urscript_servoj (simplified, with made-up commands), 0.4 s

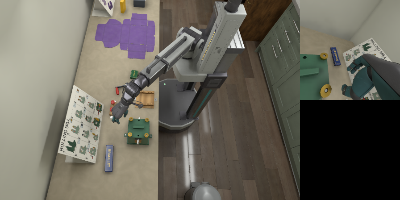R joints -49 97 137 -4 -60 9, 518 555 198, -1 1 -100, 74 67 0, 42, tips 15 19 122, 24 76 123, 6 77 123, -9 31 77, -18 32 69. Torso joints 704. Base. Camera 429 1041 1370, -7 -47 -88, -100 3 6
servoj([-0.8630, 1.6929, 0.137, -0.0765, -1.0500, 0.1512])
rq_move(141)
set_thumb([0.015, 0.019, 0.122])
set_index([0.024, 0.076, 0.123])
set_middle([0.006, 0.077, 0.123])
set_ring([-0.009, 0.031, 0.077])
set_little([-0.018, 0.032, 0.069])
set_torso([0.704])
set_base([0.000, 0.000, 0.0000])

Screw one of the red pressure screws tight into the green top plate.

servoj([-0.7419, 1.6352, 0.110, -0.1032, -0.9943, 0.1847])
rq_move(139)
set_thumb([0.014, 0.019, 0.121])
set_ring([-0.008, 0.032, 0.077])
set_little([-0.018, 0.032, 0.071])
